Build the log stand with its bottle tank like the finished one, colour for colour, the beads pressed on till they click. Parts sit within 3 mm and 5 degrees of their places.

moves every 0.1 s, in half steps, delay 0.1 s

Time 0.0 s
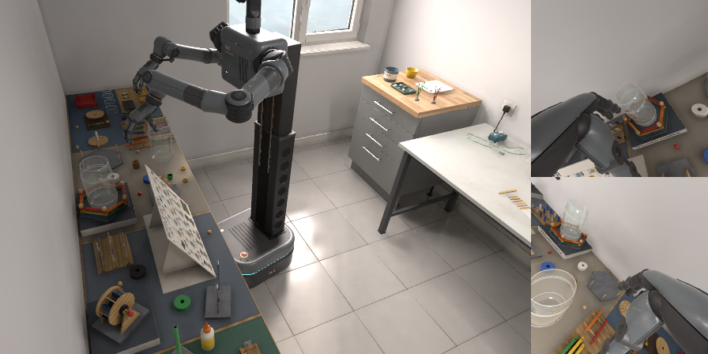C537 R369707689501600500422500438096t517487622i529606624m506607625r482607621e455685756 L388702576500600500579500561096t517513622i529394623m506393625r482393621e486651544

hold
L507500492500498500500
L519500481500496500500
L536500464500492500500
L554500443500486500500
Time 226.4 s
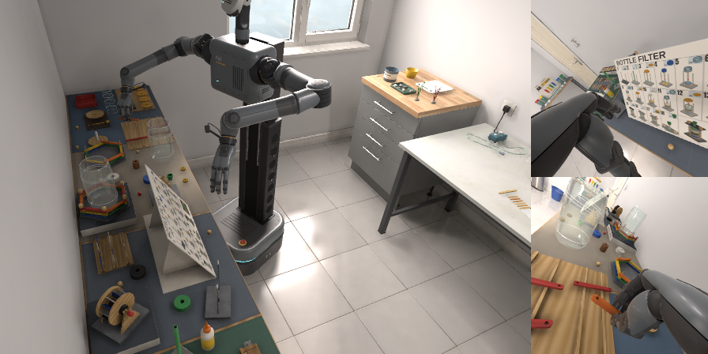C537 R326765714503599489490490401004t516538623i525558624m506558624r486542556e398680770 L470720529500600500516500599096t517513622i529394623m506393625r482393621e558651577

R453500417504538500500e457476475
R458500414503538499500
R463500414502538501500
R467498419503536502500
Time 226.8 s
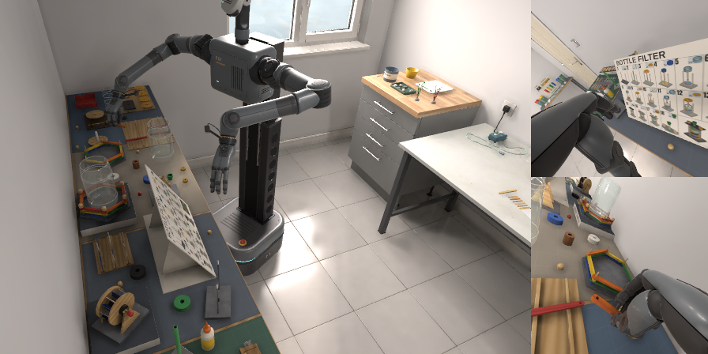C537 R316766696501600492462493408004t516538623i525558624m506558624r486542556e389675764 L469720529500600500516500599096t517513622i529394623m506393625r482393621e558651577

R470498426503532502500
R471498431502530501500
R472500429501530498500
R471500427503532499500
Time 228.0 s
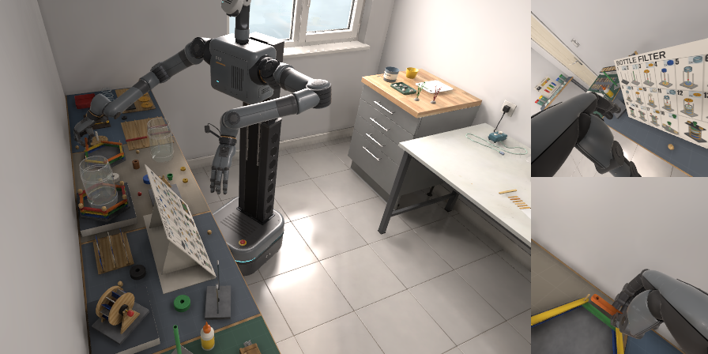C537 R295765645500600499409500459004t516538623i525558624m506558624r486542556e376700725 L469720529500600500516500599096t517513622i529394623m506393625r482393621e558651577

R498510489502504501500
R501504498
R501502503
hold
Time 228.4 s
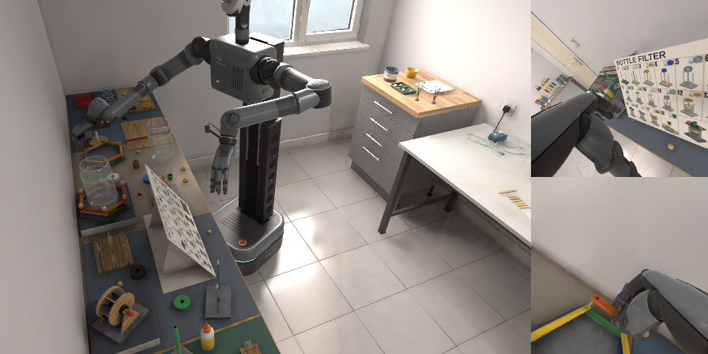C537 R294767643500600500407500463004t516538623i525558624m506558624r486542556e376702718 L470720529500600500516500599096t517513622i529394623m506393625r482393621e558651577

hold
R500504500
R500508500
R498510499
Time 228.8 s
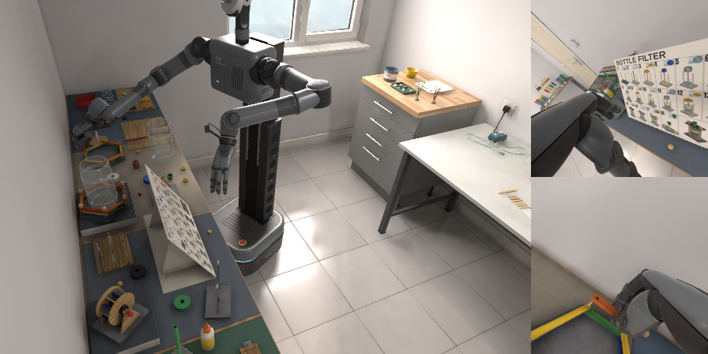C537 R294768643500600501407500462004t516538623i525558624m506558624r486542556e376702718 L469720529500600500516500599096t517513622i529394623m506393625r482393621e558651577

R498510499500498500500
R500510500
R500510500
R500510500
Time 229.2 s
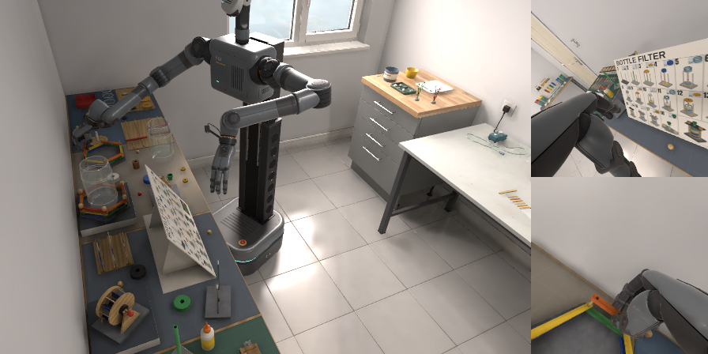C537 R294770643500600501408500462004t516538623i525558624m506558624r486542556e376702717 L469720529500600500516500599096t517513622i529394623m506393625r482393621e558651577

R500508500
R500510500
R500512500
R500500500
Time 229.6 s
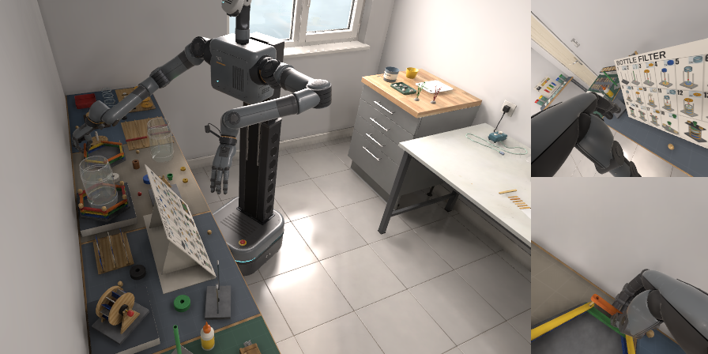C537 R294772642499600500408500462004t516538623i525558624m506558624r486542556e376703716 L470720529500600500516500599096t517513622i529394623m506393625r482393621e558651577

R499494502t507534483i498479491r500501500
hold
hold
hold
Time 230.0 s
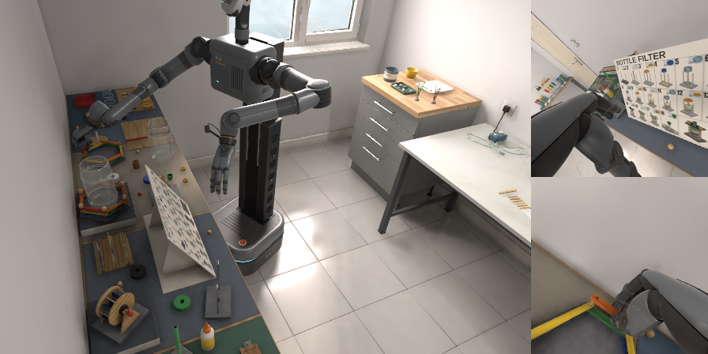C537 R294771642500600501408500462005t517537623i525558625m506558624r486543556e376703716 L469720529500600500516500599096t517513622i529394623m506393625r482393621e558651577

hold
hold
R502502501
R502506501
R501510503
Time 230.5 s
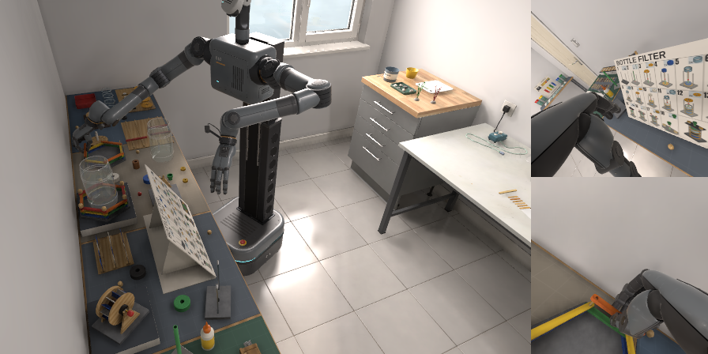C537 R294771642500600501408500462005t517537623i524558625m506558623r486543556e376703716 L470720529500600500516500599096t517513622i529394623m506393625r482393621e558651577

R499512502
R499514502
R499516502501500498500
R501516503t506535482i498479490m500485493
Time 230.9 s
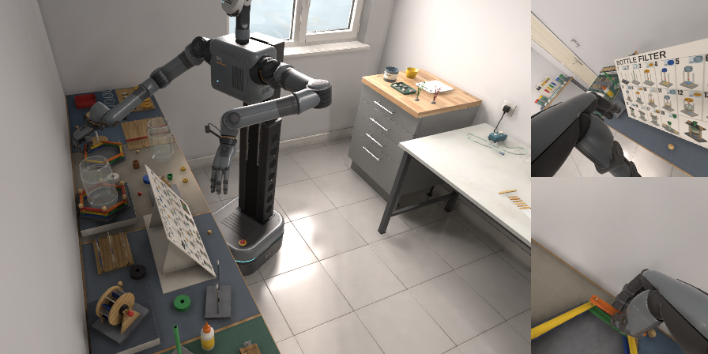C537 R294773642499600500408500461005t517537623i524558625m506558623r486543556e377704716 L470720529500600500516500599096t517513622i529394623m506393625r482393621e558651577

R499502502500500500500
hold
hold
hold
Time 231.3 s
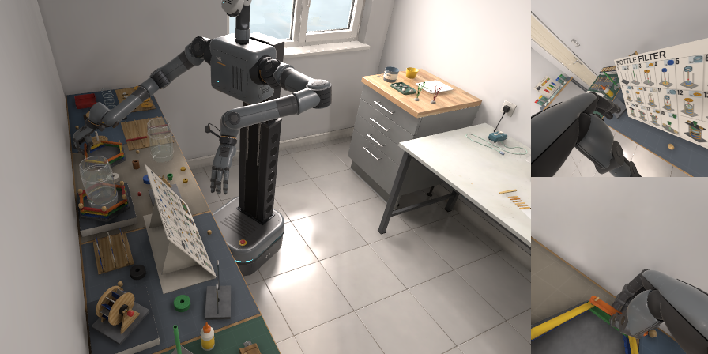C537 R294773642499600501408500461004t517537623i524558625m506557623r486543556e377704715 L470720529500600500516500599096t517513622i529394623m506393625r482393621e558651577

hold
hold
R500502504t505536481m500486494
R501502506500504500500
R501502506498508499500
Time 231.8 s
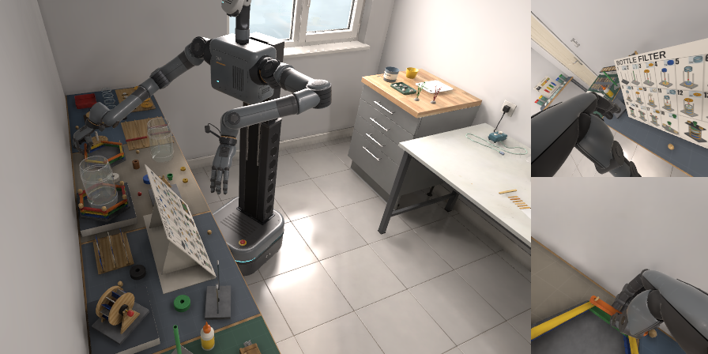C537 R294773642499600501408500461004t517537623i524558625m506557623r486543556e377704715 L470720529500600500516500599096t517513622i529394623m506393625r482393621e558651577

R502506508493510496500
R503508509484508495500
R502512511478506493500
R500516512477502492500
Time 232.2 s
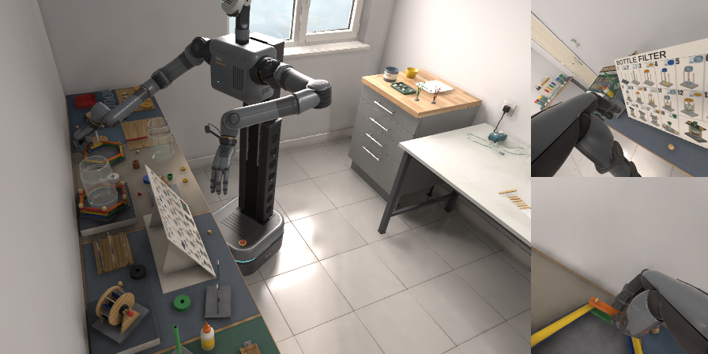C537 R294773642501600493406499467004t516537623i524558625m506558624r486543556e378705717 L470720529500600500516500599096t517513622i529394623m506393625r482393621e558651577

R500516512481500492500
R500516512487502494500
Rt506534483m500484492
hold
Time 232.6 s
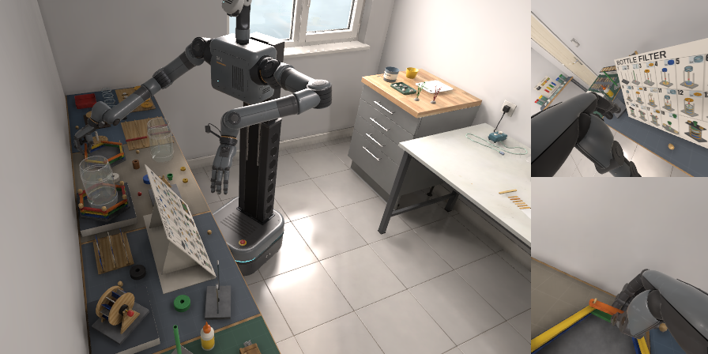C537 R294774643505598481405499468004t516538623i525559625m506558624r486543556e379705719 L470720529500600500516500599096t517513622i529394623m506393625r482393621e558651577

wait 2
R500506507
R498502506
R498496506
R498492506
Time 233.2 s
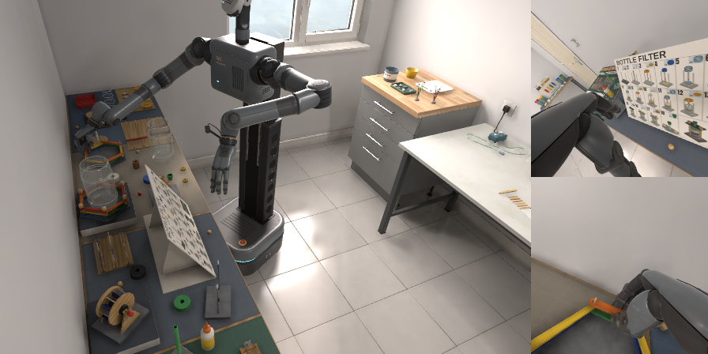C537 R294774643506598480405499468003t517539623i525559625m506558624r486543556e379705720 L470720529500600500516500599096t517513622i529394623m506393625r482393621e558651577

R499500502500500500500
R500500500t506532483i498477489
hold
hold
